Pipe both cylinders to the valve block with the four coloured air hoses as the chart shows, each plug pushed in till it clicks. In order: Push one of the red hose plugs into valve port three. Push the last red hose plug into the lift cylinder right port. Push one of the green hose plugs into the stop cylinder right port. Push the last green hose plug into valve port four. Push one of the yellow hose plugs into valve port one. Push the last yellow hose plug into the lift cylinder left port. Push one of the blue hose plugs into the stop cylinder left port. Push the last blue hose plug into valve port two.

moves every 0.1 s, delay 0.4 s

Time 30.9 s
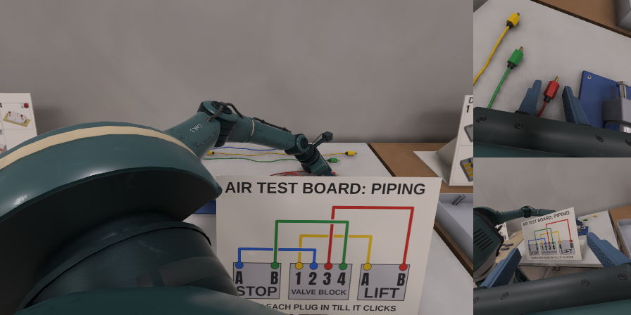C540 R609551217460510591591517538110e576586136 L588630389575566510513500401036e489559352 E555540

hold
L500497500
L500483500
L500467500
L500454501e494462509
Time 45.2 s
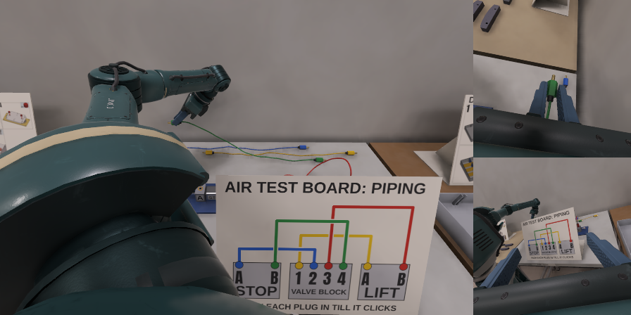C540 R609551217460510591591517538110e576586136 L446589412430572504503498600017e441539350 E555540

L525498462504495476500e470510472
L544506463503495474500e476502475
L554509466503495474500
L557509468503494474500
L557510470503494474500
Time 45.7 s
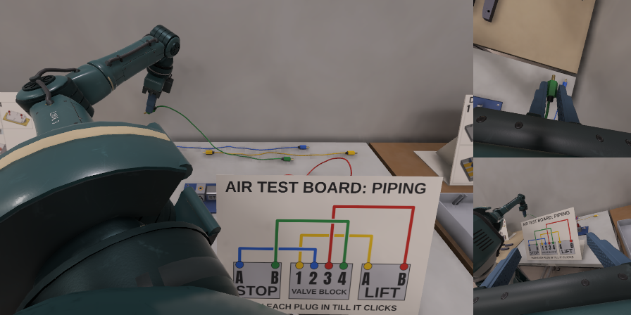C540 R609551217460510591591517538110e576586136 L432577405462592506493491599017e420541336 E555540

L557512470503495473500e488518479
L557514470503495474500e489519479
L557516470503495475500e491519479
L554519470503496477500e492519479
L549522471503497479500e494517480
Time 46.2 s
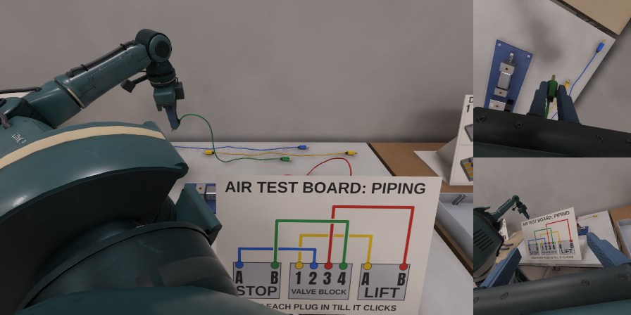C540 R609551217460510591591517538110e576586136 L458581387506599512479489597017e410545323 E555540

L540525474502497483500e495516482
L532527476502497486500e496513483
L523528480501498489500e497511485
L516527483501499492500e498508488
L509525487e499506492
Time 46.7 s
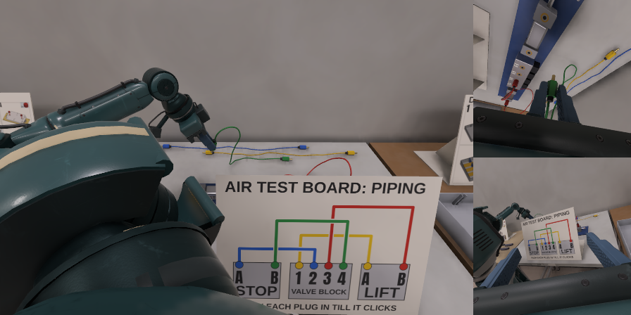C540 R609551217460510591591517538110e576586136 L486589372546586521468494595017e405555312 E555540

L504521491e499504495
L501512495
L500504498
hold
hold
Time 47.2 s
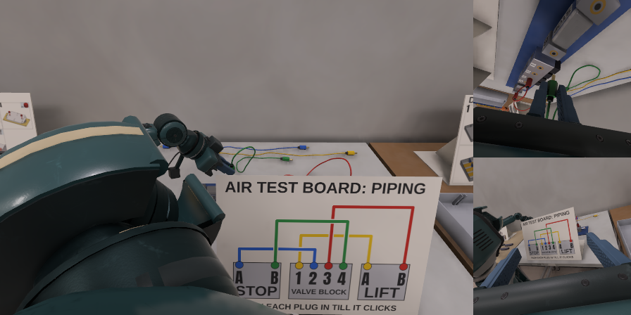C540 R609551217460510591591517538110e576586136 L497604362559577525464497593017e404561305 E555540

hold
L498509500499500498500e498496499
L497517501499500496500e497492499
L497517501499500497500e498494500
L499513500
L500510499
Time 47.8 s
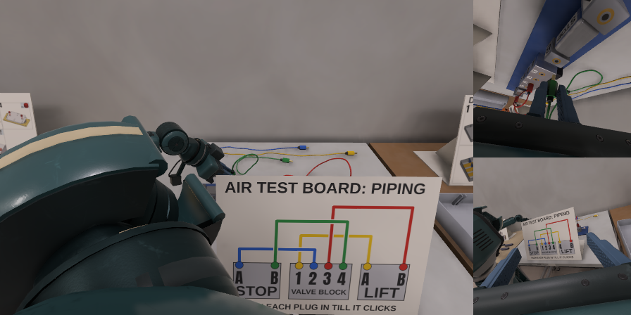C540 R609551217460510591591517538110e576586136 L498607361559577525464497593017e404561304 E555540

L500507500
L500507500
L500507500
hold
hold
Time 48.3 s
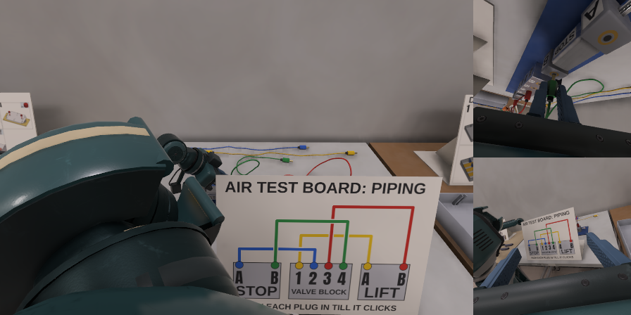C540 R609551217460510591591517538110e576586136 L497614361562575524465500593017e403559305 E555540

L499502500
hold
hold
L500505500
L500509500
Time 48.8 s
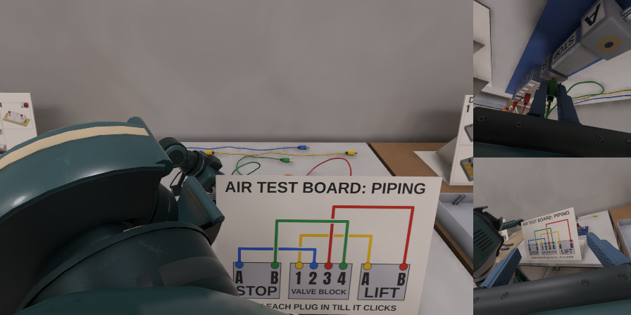C540 R609551217460510591591517538110e576586136 L497616362562575524465499594017e403559305 E555540

L500511500
L499513500
hold
hold
hold
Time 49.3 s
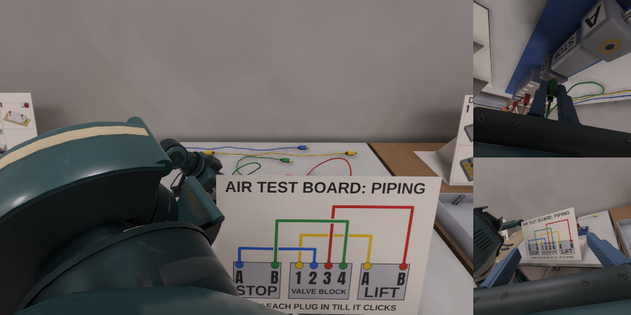C540 R609551217460510591591517538110e576586137 L497617362563574524465499594017e404559306 E555540

L499504500
L500500500e500502500
L500499500e501503500
hold
hold
hold
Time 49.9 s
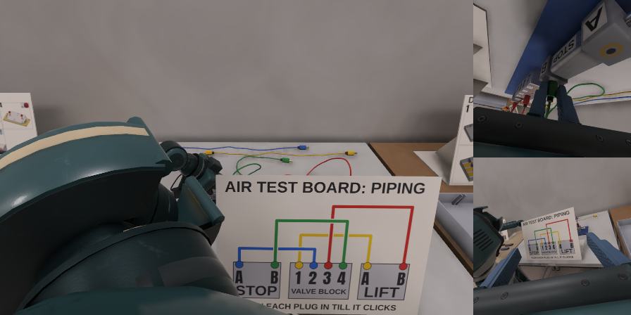C540 R609551217460510591591517538110e576586136 L497618362563574524465499594017e403559305 E555540

L500499500500500500514
L500499500500500500513
hold
hold
L496494498500500500506
L488484496e492484490
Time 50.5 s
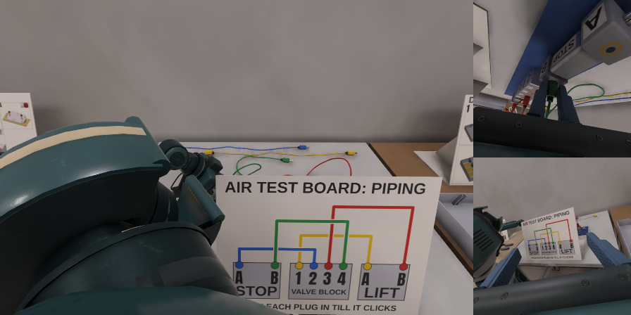C540 R609551217460510591591517538110e576586136 L497618362562575524465500593022e404560305 E555540

L483474494499499500500e489478485
L483465494498498500500
L487459497494494502500
L496457502487487504500
L507460509483481506500e508485532
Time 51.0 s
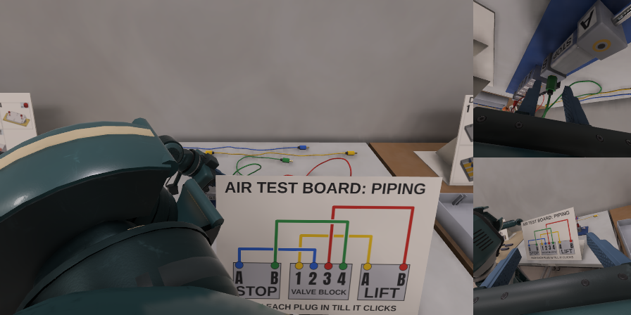C540 R609551217460510591591517538110e576586136 L494613360562575524464500593036e402557303 E555540

L516466515481477507500e517488548
L521474518481475506500e524490553
L524479519482474506500
L525484519482473505500
L525488520483472503500
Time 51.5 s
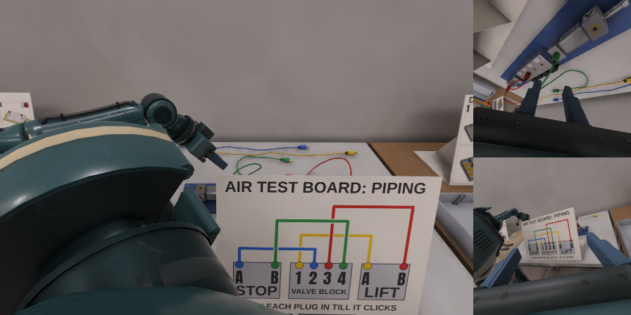C540 R609551217460510591591517538110e576586136 L492591361552583520444515582036e401547304 E555540

L525492520485471502500
L526496520485471501500
L526499520485471499500
L526501520486470497500
L525504519487470496500
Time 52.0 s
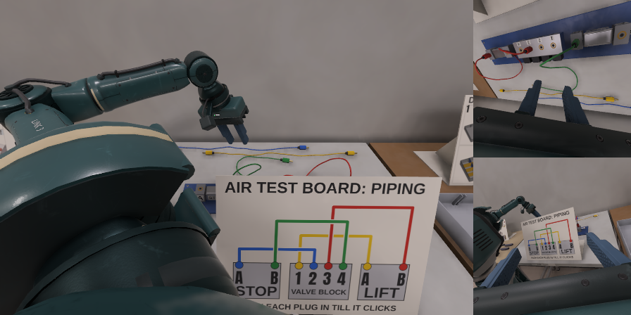C540 R609551217460510591591517538110e576586136 L505582372537592512412531537036e415542331 E555540

L525506519487471495500
L525509519487471493500
L525512519486471491500
L524513518486472489500
L524515518486473488500
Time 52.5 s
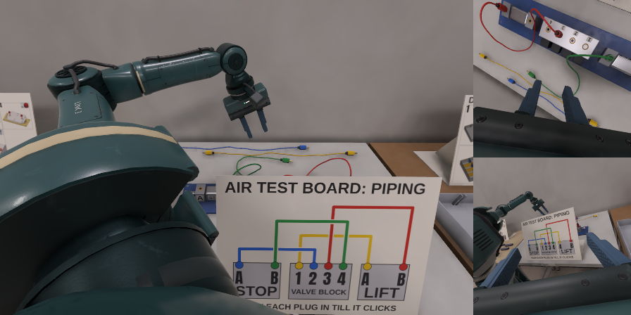C540 R609551217460510591591517538110e576586136 L519582382536593505410536477036e431538344 E555540

L524516517486474487500
L523518517485474487500
L522520517484475486500
L522522517484476485500
L522524517484478485500e516507506
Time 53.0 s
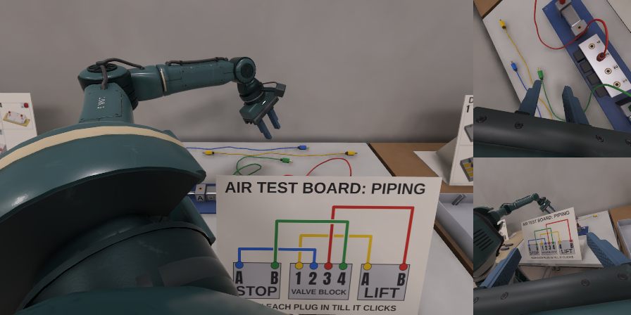C540 R609551217460510591591517538110e576586136 L532589392551586503442537427036e440538349 E555540

L521526517483479485500
L519527516484482486500
L515530513486485488500
L511530510491489491500
L507529506495494495500
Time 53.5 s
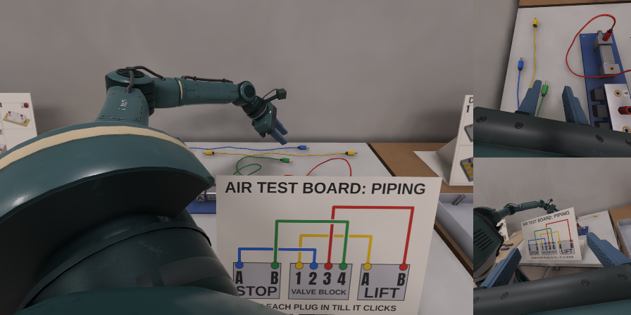C540 R609551217460510591591517538110e576586136 L544601401571571505488519402036e448542352 E555540

L503521503e509517499
L501510501500499500500e501510498
Le500503500
hold
hold
